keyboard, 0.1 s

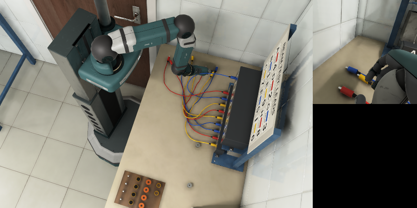R 264 1550 853, 21 85 48, 95 -7 -30, 18, tips 17 24 106, 17 70 108, 6 44 75. Base. Camera 2420, 0 93 38, 100 1 0

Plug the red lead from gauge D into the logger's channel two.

> a1 f2 i1 e1 j1 x1
